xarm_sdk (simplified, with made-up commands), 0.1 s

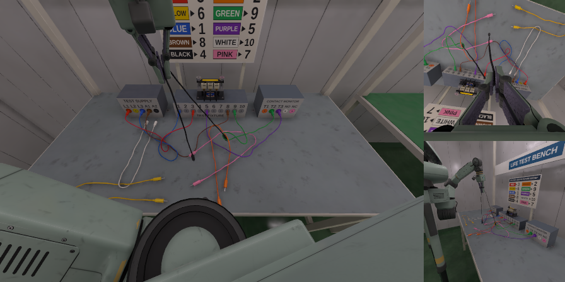R 566 -19 375, 20 -1 -98, 7 100 0, 2. Base. Head -18 52. Camera 228 -23 527, 59 -19 -79, -31 -95 0
arm.set_servo_cartesian([566.2, -19.1, 374.5, 179.9, 11.8, 175.7])
arm.set_gripper_position(14)
base.move(0.0, 0.0, 0.0)
head.move(-18.1, 51.9)

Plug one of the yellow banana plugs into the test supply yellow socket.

arm.set_servo_cartesian([566.2, -19.0, 374.7, 179.9, 11.8, 175.7])
arm.set_gripper_position(2)
base.move(0.1, 0.0, 0.0)
